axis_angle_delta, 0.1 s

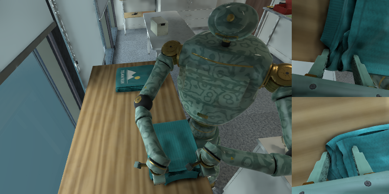R 527 -78 817, -13 -9 -99, -77 -61 16, 45. L 393 84 817, -13 -10 -99, -77 -61 16, 45. Base. Camera 810 76 1617, -61 -41 -68, -53 85 -4

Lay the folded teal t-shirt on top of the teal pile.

right position: -0.1 -0.1 -0.2; rotation: -0.84 0.54 0.00 0.5; gripper: 4.1
left position: -0.1 -0.1 -0.1; rotation: -0.25 0.97 0.00 0.7; gripper: 4.0
base: 0.0 0.0 0.0
